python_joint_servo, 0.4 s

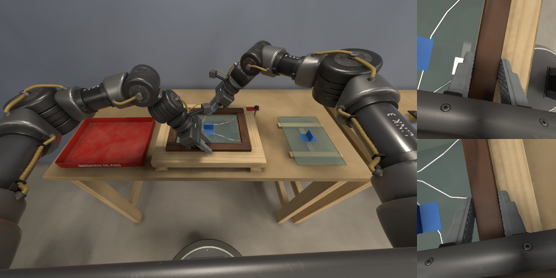R joints 94 14 -104 60 -49 31 -118, 671 -30 71, 3 60 -80, 100 -5 0, 31. L joints 83 21 -80 108 -66 0 -98, 473 -16 70, -3 -55 -83, -100 5 0, 31. Torso joints 688. Base. Head -2 50. Camera 129 -4 519, 64 -3 -77, -4 -100 0
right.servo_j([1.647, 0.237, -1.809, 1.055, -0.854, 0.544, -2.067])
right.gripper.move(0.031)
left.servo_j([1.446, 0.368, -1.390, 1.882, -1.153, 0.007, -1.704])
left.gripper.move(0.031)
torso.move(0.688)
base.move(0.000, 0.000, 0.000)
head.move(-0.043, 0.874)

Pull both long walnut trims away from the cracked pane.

right.servo_j([1.679, 0.238, -1.805, 1.058, -0.876, 0.562, -2.057])
right.gripper.move(0.000)
left.servo_j([1.484, 0.367, -1.369, 1.887, -1.174, 0.041, -1.674])
left.gripper.move(0.000)
head.move(-0.042, 0.874)
